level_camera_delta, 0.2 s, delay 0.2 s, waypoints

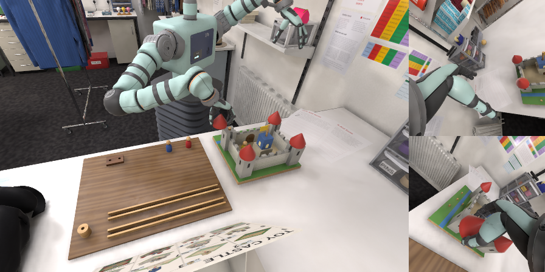R 78 451 615, 0 100 -1, 97 1 25, 49, tips 13 5 104, 17 67 105, 3 67 105. L 321 213 800, 0 100 0, -82 0 57, 81, tips 13 10 103, 18 -89 104, 3 -90 105. Base. Camera 1567, 2 65 76, 100 -4 0

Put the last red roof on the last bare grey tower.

R542512517500493499486t499511500i500493499m500495499 L499500500500500500500 B500500500
